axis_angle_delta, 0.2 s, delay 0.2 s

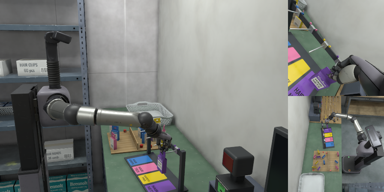R 559 -452 205, 4 7 -100, 97 25 6, 0, tips 13 33 105, 20 44 106, 6 43 105, -9 36 48. Base. Camera 254 -1393 721, 21 94 -26, 98 -22 1

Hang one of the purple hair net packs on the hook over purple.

position: 3.8 0.8 0.0; rotation: 0.65 -0.39 0.65 0.4; gripper: 0.1; thumb: 0.1 1.0 -0.4; index: -0.1 -0.4 -0.2; middle: -0.1 -0.5 -0.2; ring: 0.0 0.0 0.0
